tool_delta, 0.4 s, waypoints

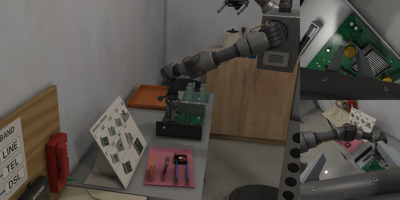R 427 226 1958, -59 50 -64, -73 1 68, 110. L 137 830 1916, 0 100 0, -30 0 95, 28. Base. Camera 893, 0 35 94, 100 -1 0

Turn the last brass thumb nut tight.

R500500500 L500500500500500384500 B500500500
